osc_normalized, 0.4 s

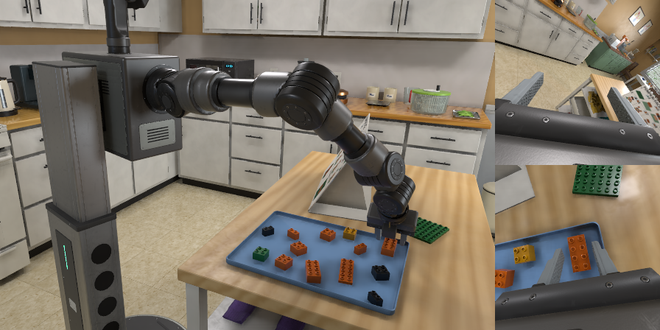R 370 -735 43, 55 15 -82, 26 -97 0, 48. L 484 394 319, 92 -28 -28, -15 -90 40, 110. Camera -552 -1044 537, 71 63 -32, 67 -74 2

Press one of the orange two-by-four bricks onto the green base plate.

[-0.004, 0.000, -0.081, 0.000, 0.000, 0.000, 0.12, 0.000, 0.000, 0.000, 0.000, 0.000, 0.000, -1.00]
